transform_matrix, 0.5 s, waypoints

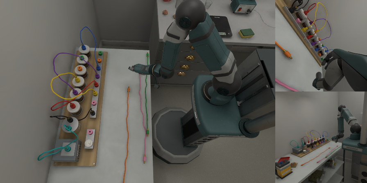R 440 -216 100, 24 -42 -88, 93 -15 32, 16, tips 17 25 106, 17 69 107, 6 43 74. Base. Camera 477 358 994, -5 -44 -90, -100 -1 6
matrix: 0.269 0.934 0.237 0.440 0.895 -0.152 -0.419 -0.216 -0.355 0.325 -0.877 0.100; gripper: 0.016; thumb: 0.017 0.025 0.106; index: 0.017 0.069 0.107; middle: 0.006 0.043 0.074
base: 0.000 0.000 0.000

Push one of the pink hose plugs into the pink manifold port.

matrix: -0.014 0.997 0.070 0.412 0.759 0.056 -0.648 -0.278 -0.651 0.044 -0.758 0.045
